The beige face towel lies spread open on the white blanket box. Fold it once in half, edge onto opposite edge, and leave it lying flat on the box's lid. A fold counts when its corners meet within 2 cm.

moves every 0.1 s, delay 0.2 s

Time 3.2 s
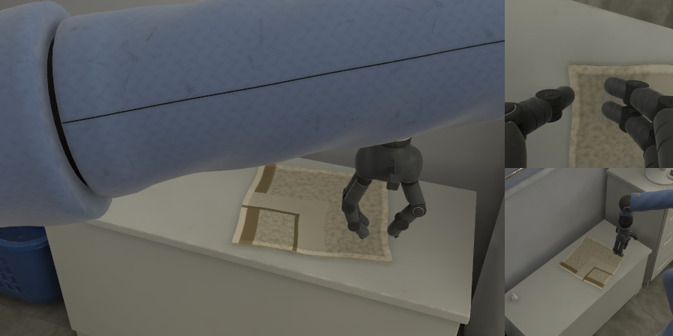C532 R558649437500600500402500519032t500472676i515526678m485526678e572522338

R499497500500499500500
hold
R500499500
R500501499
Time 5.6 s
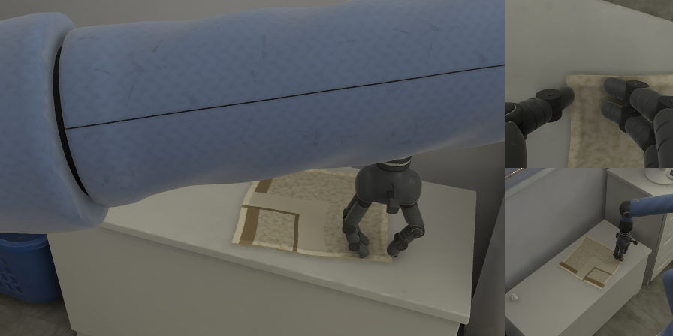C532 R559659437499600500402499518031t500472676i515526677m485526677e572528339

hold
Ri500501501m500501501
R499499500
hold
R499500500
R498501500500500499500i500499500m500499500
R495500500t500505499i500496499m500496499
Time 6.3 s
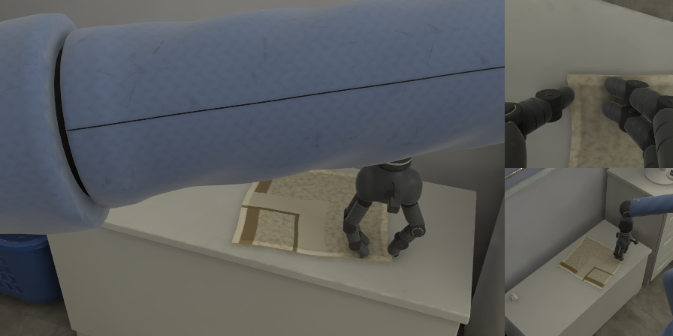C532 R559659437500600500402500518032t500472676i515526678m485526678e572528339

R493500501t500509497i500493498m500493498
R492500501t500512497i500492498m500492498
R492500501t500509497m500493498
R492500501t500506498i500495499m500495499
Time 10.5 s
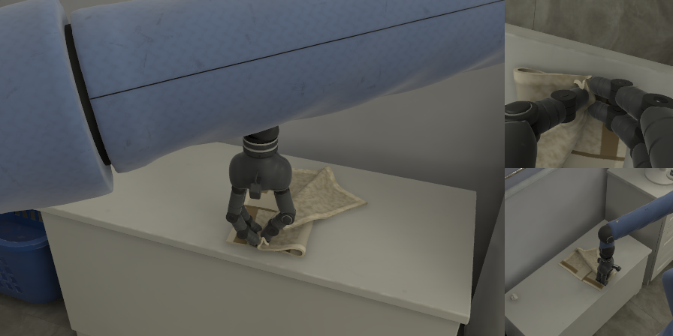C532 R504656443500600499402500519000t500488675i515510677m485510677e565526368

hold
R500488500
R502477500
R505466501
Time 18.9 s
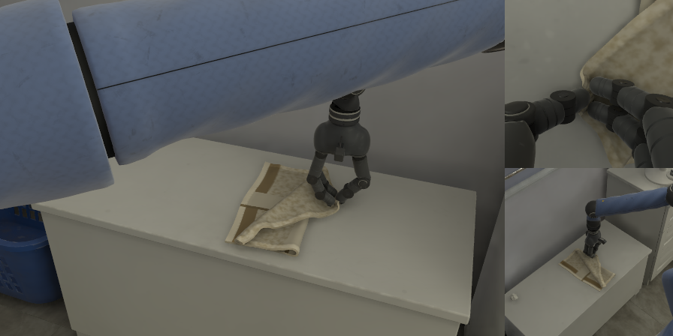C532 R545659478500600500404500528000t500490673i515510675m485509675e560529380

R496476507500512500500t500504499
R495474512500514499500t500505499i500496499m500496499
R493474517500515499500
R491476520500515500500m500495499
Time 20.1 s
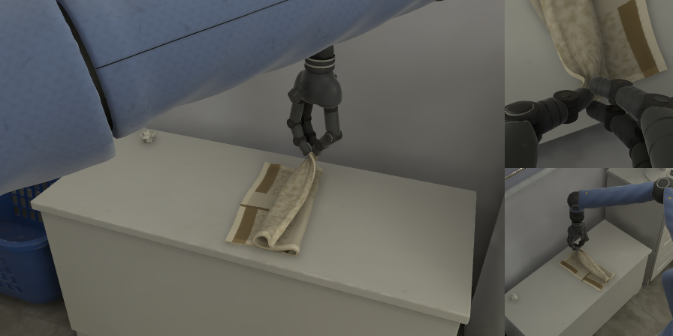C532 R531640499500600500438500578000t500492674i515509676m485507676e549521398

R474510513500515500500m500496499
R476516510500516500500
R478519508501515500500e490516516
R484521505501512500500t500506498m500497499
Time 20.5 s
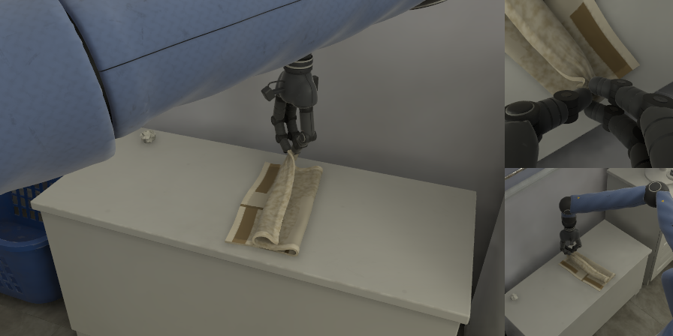C532 R521645505500600500456500590000t500492674i515509676m485505676e544526405

R488520503501509500500
R493518501500505500500i500494498
R496515500500502500500t500506497i500493498m500496499
R498507500
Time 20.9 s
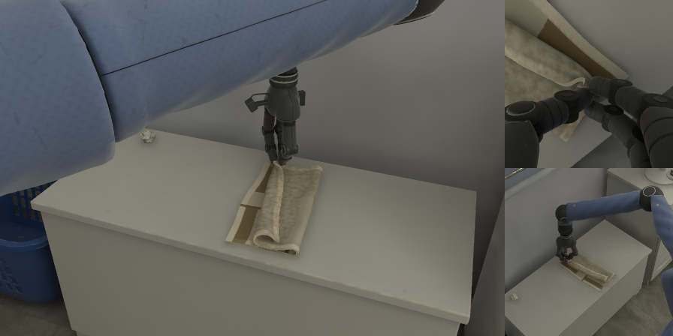C532 R516654507500600500469500595000t500493674i515509676m485505676e542532408

Rt500507497
hold
Ri500493498m500496498
R500499500500501500500
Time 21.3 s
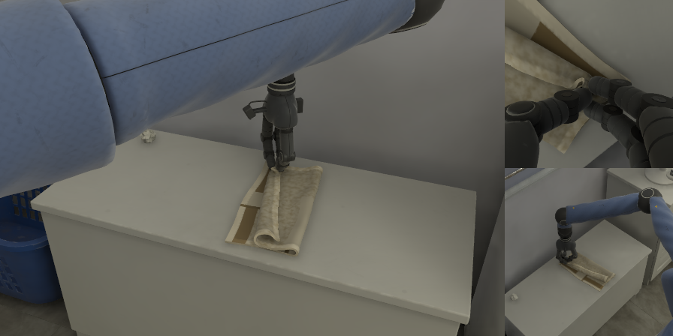C532 R515656507500600500469500595000t500492675i515509677m485505676e542533408

R499498500500506500500
R499496500500512500500i500493497
R498495499500515500500
R498495500500515500500e498496502
R498496500500515500500e495489505
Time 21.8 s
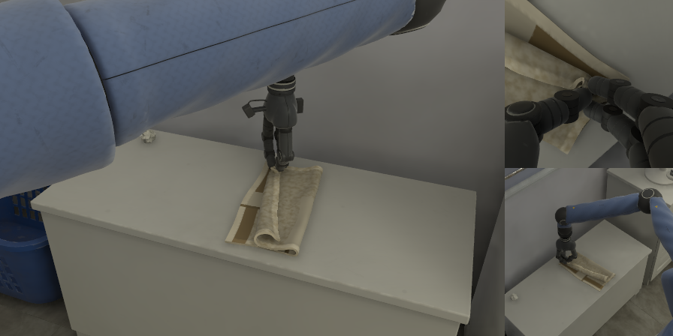C532 R515656507500600500480500598000t500492675i515508677m485504676e543534408

R498495501500515499500e497493503
R498495500500515500500e498502503
R498495500500514500500e499505502
R499496499500509500500
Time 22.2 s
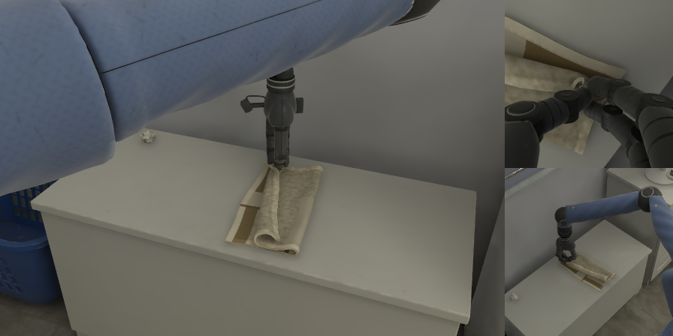C532 R515654507500600500502500600000t500492675i515508677m485504676e542531409

R499498499
hold
hold
hold
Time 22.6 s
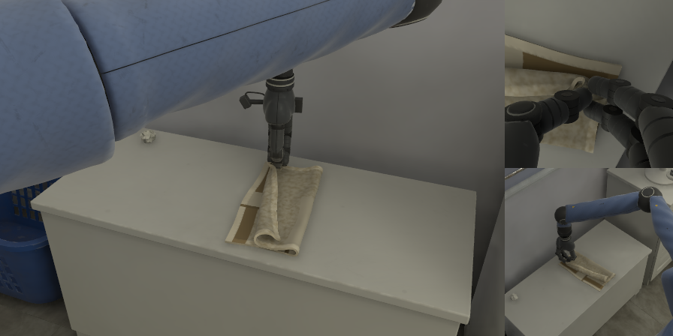C532 R515654507500600500513500599000t500492675i515508677m485504676e542531408

R496498500499500494500
R492498501497500488500e476489526
R489498502496500485500e466479534
R490498502496500484500e464482534
R491498501496500484500e462486534
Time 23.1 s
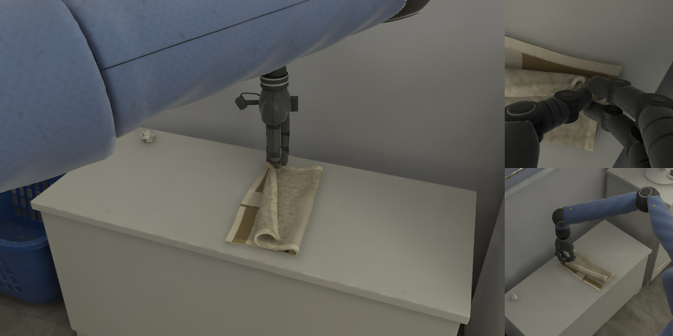C532 R513654507510599498513501599000t500492675i515508677m485504676e535526416

R490499501496500485500e459486534
R491498501496500485500e457488533
R491498501496500486500e457492531
R494498500498500490500e471498521
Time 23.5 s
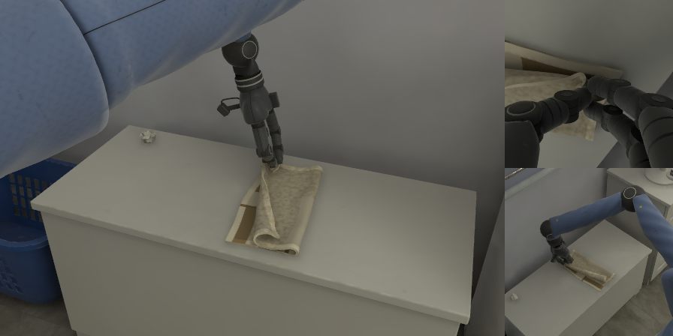C532 R510654508531595492513504599000t500492675i515508677m485504676e519519429

Re486499510
hold
R499499500
hold
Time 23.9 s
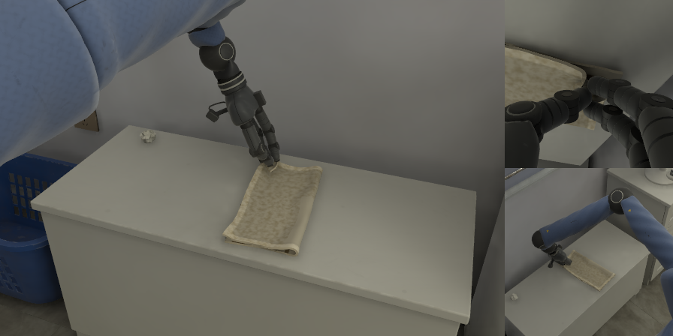C532 R509653508541591490514505599000t500492675i515508677m485504676e512517434

hold
R499497499
R500495499t500504498i500496499m500499500
R500492500t500492501i500508501m500511502
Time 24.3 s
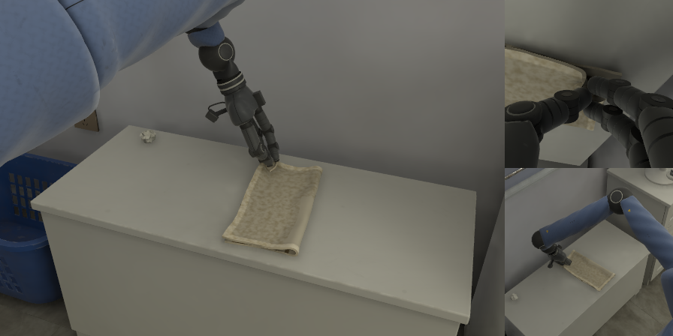C532 R509653508541591490514505599000t500492675i515508677m485504676e511517434

R498491500t500484501i500518501m500514501
R492492501t500480501i500519501m500520501
R487493503t500486501i500513501m500515501
R480487504t500494501e481486509
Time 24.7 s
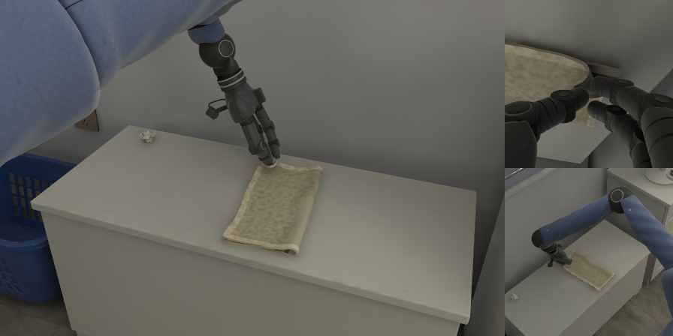C532 R509651508541591490514505599012t500482676i515518678m485514677e511516433

R477479503t500497500i500503500m500506500e478478509
R477466499t500497500i500503500m500504500e484474503
R480460492t500496500i500504500m500504500e490470497
R485456485t500496500i500504500m500504500e497465490
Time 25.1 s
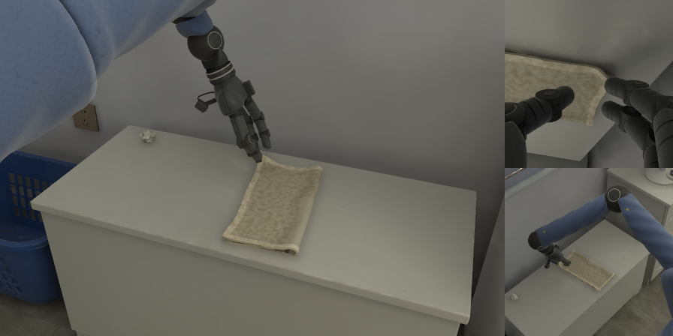C532 R500645509541590490514504599034t500471676i515527678m485527678e505507436

R488455479t500496500i500504500m500504500e499461486
R493459472t500496500i500504500m500505500e505464482
R495463467t500496500i500504500e508467479
R498469465t500495500i500505500m500505500e504464479
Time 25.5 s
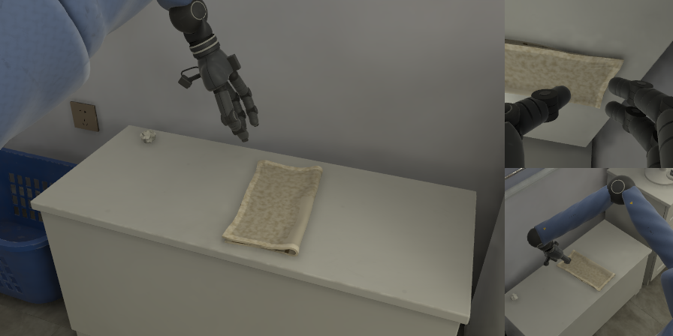C532 R495628503541591491513504599043t500466677i515532678m485532678e505490429

R499474466e502466480
R499479470t500495500i500505500m500505500e505477483
R499486475e509489486
R499493486
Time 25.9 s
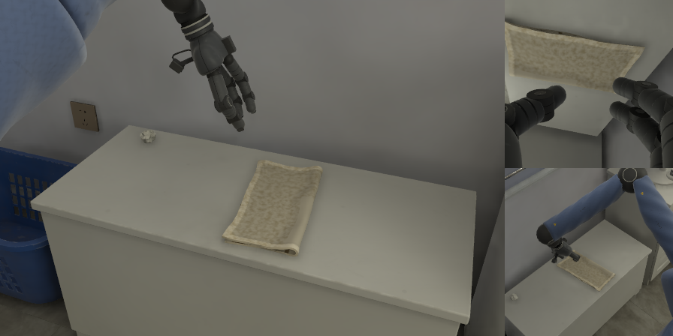C532 R494616489542591491513504599053t500461677i515537678m485537678e507476420

hold
R500499500499500500500
hold
hold
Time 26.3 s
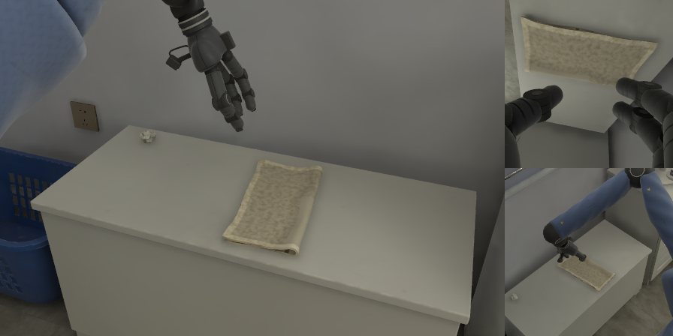C532 R494613484541591490513504599059t500459677i515540678m485540678e509475418

R499498499
hold
hold
hold
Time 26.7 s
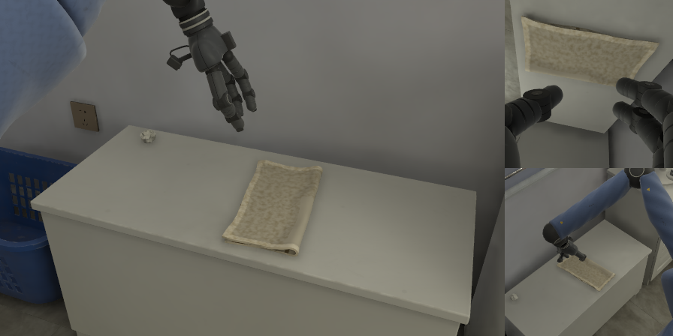C532 R494613484541591490513505599059t500459677i515540678m485540678e509475418

hold
hold
hold
hold
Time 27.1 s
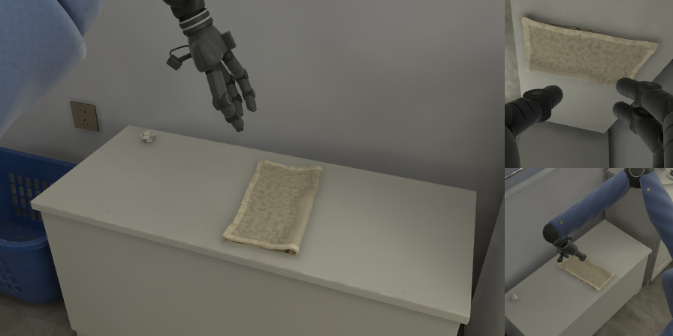C532 R494613484541591490513505599059t500459677i515540678m485540678e509475418

done
